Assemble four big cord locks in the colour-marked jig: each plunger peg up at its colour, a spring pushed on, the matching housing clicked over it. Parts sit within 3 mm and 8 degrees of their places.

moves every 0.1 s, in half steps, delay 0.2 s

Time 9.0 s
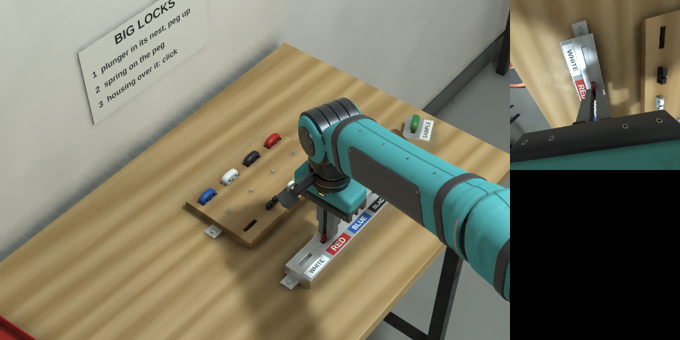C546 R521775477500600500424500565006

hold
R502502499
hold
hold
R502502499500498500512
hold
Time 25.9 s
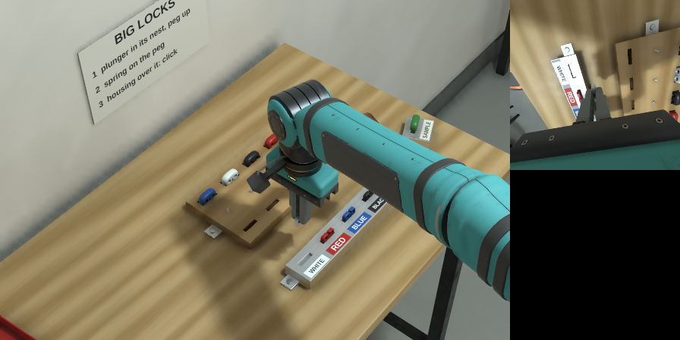C546 R510769474500600501424500565006

R505526466
R501516485
hold
hold
hold
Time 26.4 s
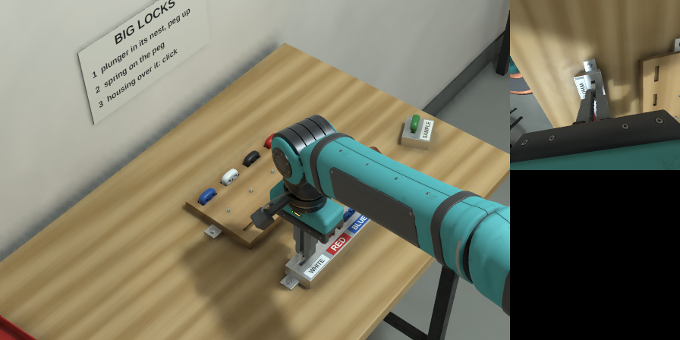C546 R511774465500600500424500565006

hold
R501502497
R499506498
R499510498
R500510500
R502508499
R504506500
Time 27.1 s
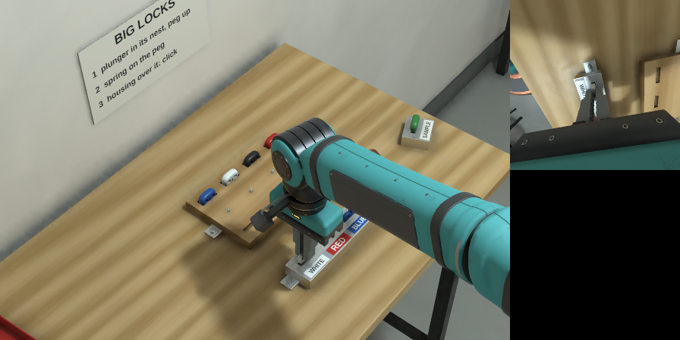C546 R510775465500600500424500565006

R504508500
R503508501
hold
hold
hold
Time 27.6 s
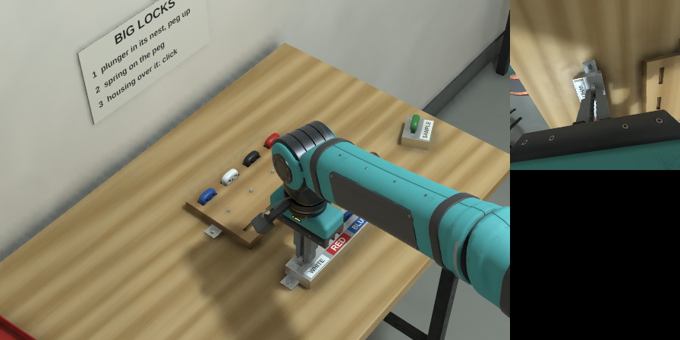C546 R511777465500600500424500565006

hold
R502500499500500500512
hold
hold
hold
R501490497
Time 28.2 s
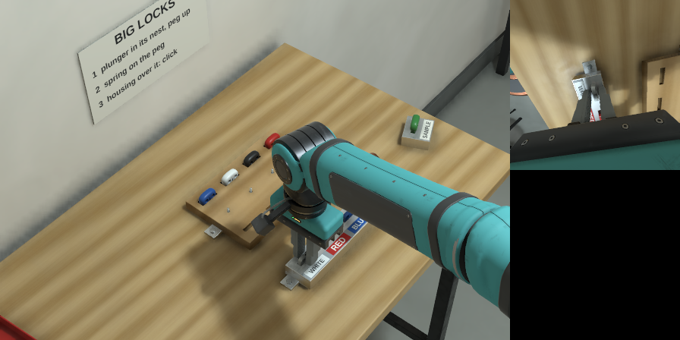C546 R511777465500600500424500565018

R501478497
R494462502
R485450510
R464450530
R435462554
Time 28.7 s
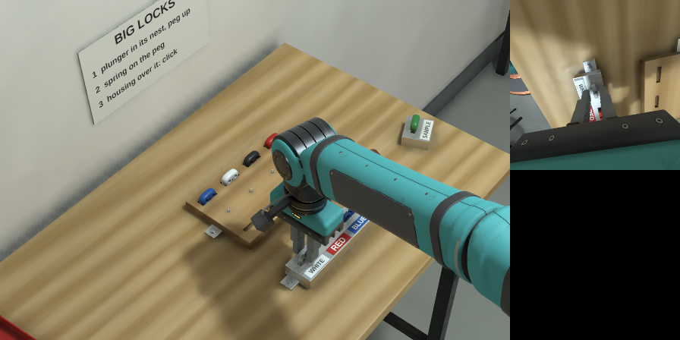C546 R510773466500600500424500565018

R411478576
R395490590
R388498595
R386504595
R397516585
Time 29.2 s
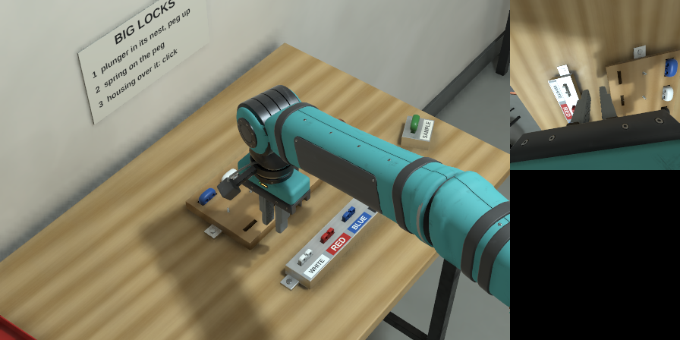C546 R494768480501600499424501565018

R419534568
R446544545
R472542523
R489532510
R498522501
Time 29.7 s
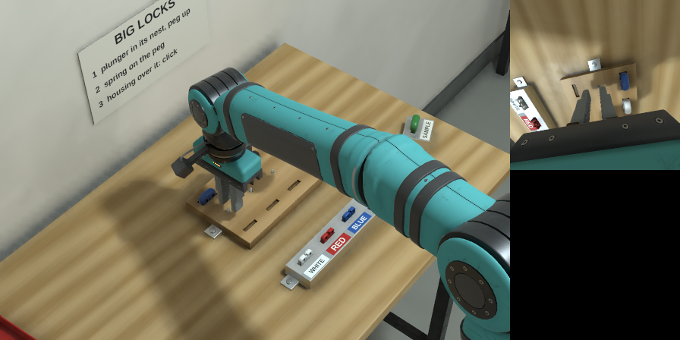C546 R479774492501600499424501565018

R500514500503500501500
hold
R502502499
hold
hold
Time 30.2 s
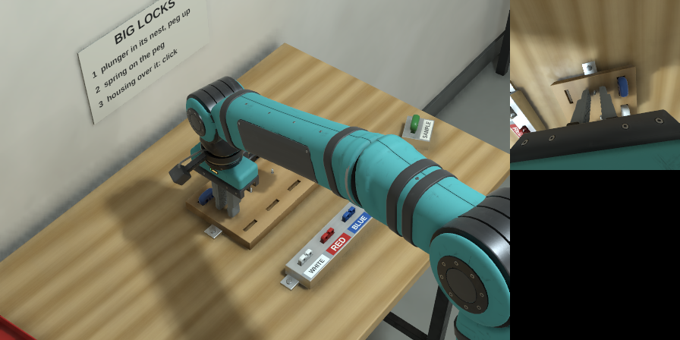C546 R478778493500600500424500565018

R502498499500500500482
hold
hold
hold
R501496497
R501488497
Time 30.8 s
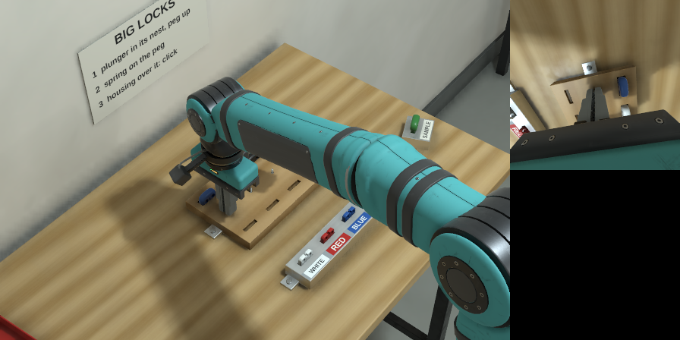C546 R478778493500600500424500565003

R501478497
R502466499
R505454496
R520448484
R539450466
R568462443
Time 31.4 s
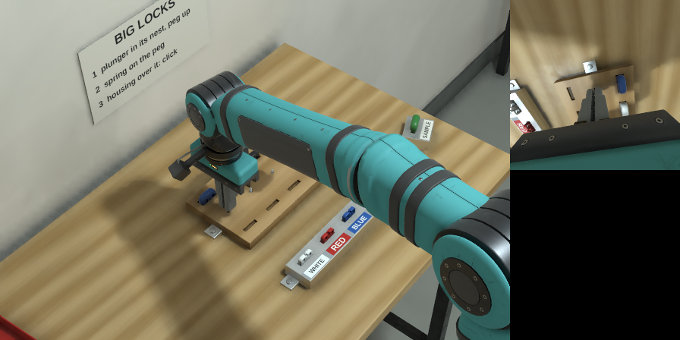C546 R478773493500600500424500565003

R591476424
R607486409
R613494403
R611500403
R605508410
